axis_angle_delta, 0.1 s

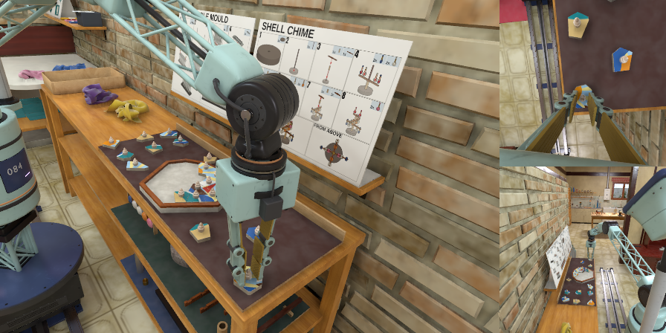R 969 -424 44, 0 0 -100, 84 54 0, 28. Base. Camera 975 -872 522, -4 88 -48, 99 8 7

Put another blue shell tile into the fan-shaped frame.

position: 0.0 0.0 0.0; gripper: 0.0
base: 0.0 0.0 0.0
